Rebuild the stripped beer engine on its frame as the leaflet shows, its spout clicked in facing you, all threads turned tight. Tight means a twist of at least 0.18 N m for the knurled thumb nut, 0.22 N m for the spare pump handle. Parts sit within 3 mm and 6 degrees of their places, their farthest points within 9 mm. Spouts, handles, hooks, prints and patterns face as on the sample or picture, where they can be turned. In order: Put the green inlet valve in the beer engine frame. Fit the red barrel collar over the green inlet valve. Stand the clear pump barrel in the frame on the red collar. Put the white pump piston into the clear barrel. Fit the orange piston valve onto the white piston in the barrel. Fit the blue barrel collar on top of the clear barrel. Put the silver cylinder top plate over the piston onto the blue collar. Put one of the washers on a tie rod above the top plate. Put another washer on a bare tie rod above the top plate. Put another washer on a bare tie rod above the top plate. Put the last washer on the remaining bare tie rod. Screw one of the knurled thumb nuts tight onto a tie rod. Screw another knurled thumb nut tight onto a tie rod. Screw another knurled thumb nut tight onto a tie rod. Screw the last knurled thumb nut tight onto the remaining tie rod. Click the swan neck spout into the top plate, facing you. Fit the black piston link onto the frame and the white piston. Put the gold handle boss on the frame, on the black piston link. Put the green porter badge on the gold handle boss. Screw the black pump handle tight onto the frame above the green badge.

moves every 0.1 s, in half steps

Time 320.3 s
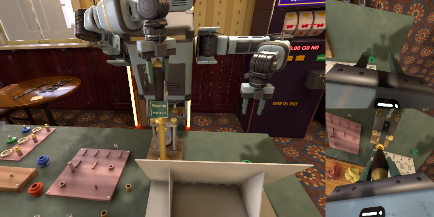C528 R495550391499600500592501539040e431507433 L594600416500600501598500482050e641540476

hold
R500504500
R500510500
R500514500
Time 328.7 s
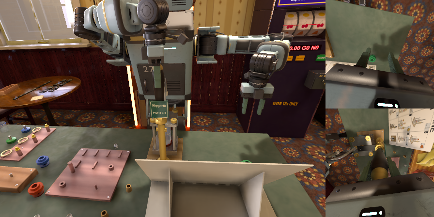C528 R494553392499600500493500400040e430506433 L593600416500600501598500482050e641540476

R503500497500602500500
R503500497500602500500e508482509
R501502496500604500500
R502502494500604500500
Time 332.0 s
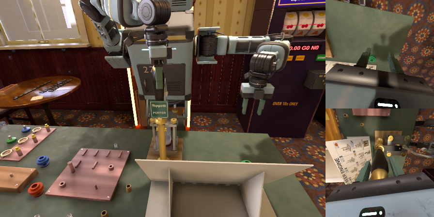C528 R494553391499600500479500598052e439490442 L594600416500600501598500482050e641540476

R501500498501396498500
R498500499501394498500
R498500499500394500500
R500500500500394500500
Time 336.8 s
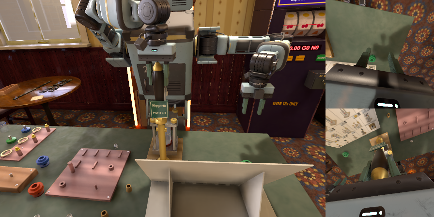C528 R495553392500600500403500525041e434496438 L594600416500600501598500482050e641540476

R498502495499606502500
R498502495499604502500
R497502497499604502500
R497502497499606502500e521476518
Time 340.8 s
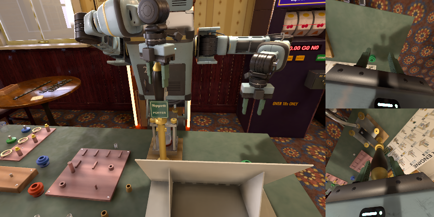C528 R495553391499600499574500433052e430510432 L594600416500600501598500482050e641540476

R500500500500448500500
hold
hold
R500500500502500501460
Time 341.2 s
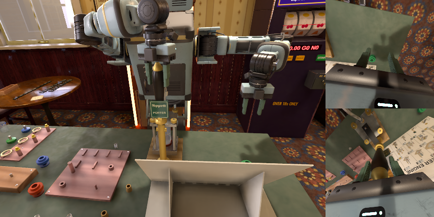C528 R495553391499600499587500451052e430511431 L594600416500600501598500482050e641540476

R500500500502500501460
R500502500500500500460
R500502500500500500490
R500502500500502500490
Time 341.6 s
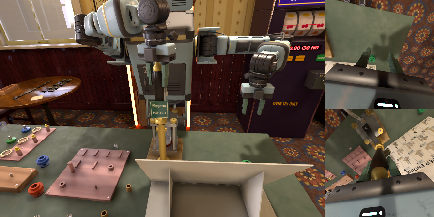C528 R494553391499600500587501451041e430511431 L594600416500600501598500482050e641540476

R500502500500534500490
R500502500498578499500
R500502500498602499500
R502502501498608499500e504480508
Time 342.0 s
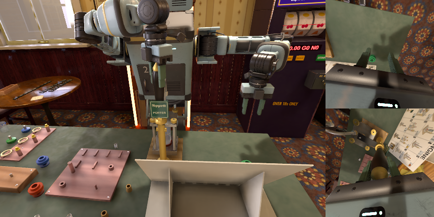C528 R494553391499600500546500411041e430510432 L594600416500600501598500482050e641540476

R503502499498610499500
R503502499499610497500
R503502497499608497500
R503502497498608499500e503480510
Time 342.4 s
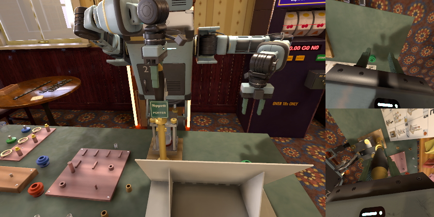C528 R494553392499600500475500403041e430506433 L593600416500600501598500482050e641540476

R504502495498610499500
R502502494497610501500
R502502494497610501500
R502502494497610501500e511476512
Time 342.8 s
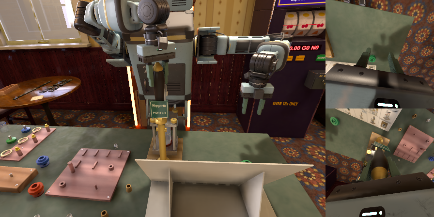C528 R494553392499600501407500462041e432502435 L594600416500600501598500482050e641540476

R500502494497610501500
R500502494497610501500
R498502493499610502500
R498502493499608502500e516476514
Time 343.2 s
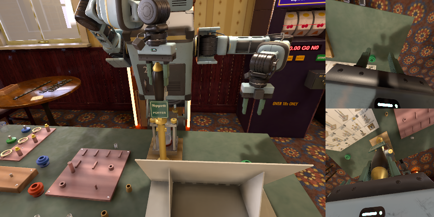C528 R495553392500600501410500543041e433497438 L594600416500600501598500482050e641540476

R498502493499608502500
R496502494499608502500
R496502494499578502500
R495502496499536502500
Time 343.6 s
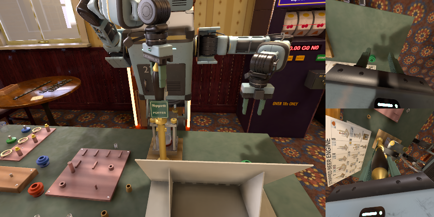C528 R495553391500600500452499588041e436493440 L594600416500600501598500482050e641540476

hold
hold
R499502497500504500511
hold
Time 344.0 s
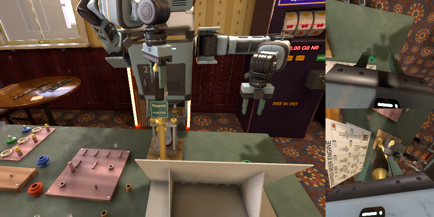C528 R494553391500600500454499589051e436493440 L594600416500600501598500482050e641540476

hold
hold
hold
R499492502
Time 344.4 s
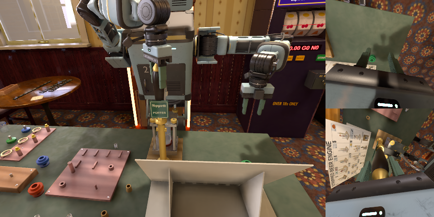C528 R494553391499600500454500589051e436493440 L594600416500600501598500482050e641540476

R500482500
R500462500
R500444500
R497424501
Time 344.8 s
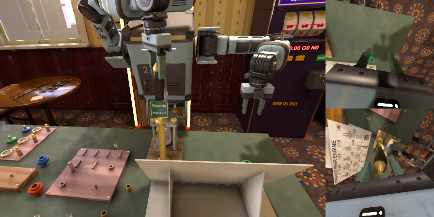C528 R494545391500600500454500589051e437490442 L594600416500600501598500482050e641540476

R495416502
R485428507499500502500
R473450516
R457480527e454472522
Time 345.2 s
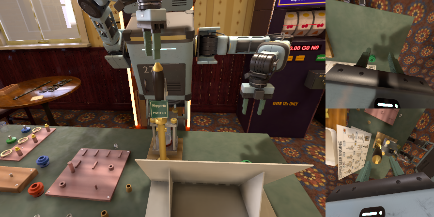C528 R491530393499600500454500589051e437486446 L594600416500600501598500482050e641540476

R443508536e432474525
R433534542e409490518
R427556547e395510511
R425566546
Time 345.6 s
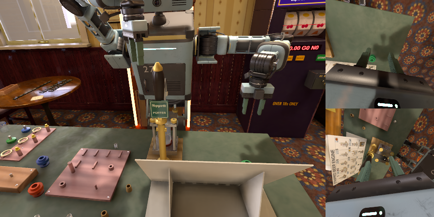C528 R475538404499600500454500589051e418483450 L594600416500600501598500482050e641540476

R425572546502498501500e403530511
R435562543e414534511
R448552535
R464534524500500500500
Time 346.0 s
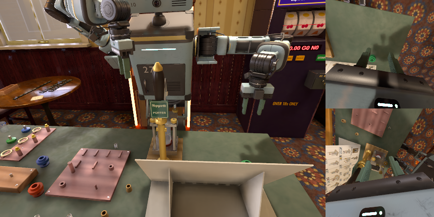C528 R462551412499600500454499589051e399489453 L593600416500600501598500482050e641540476

R478524516
R489512509
hold
hold
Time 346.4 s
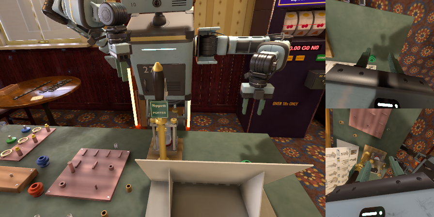C528 R460553414499600501454499589051e396490455 L594600416500600501598500482050e641540476

hold
hold
hold
hold
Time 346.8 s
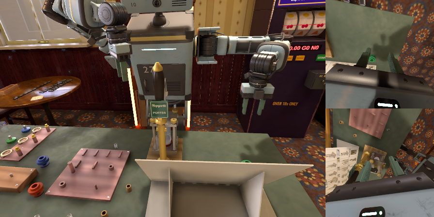C528 R460553414499600501454499589051e396490454 L594600416500600501598500482050e641540476

hold
hold
hold
hold
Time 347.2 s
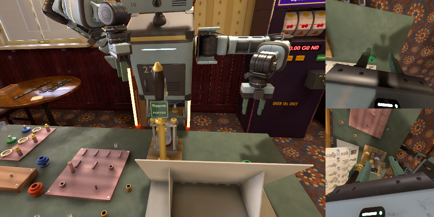C528 R460553414499600501454499589051e396490454 L594600416500600501598500482050e641540476

done
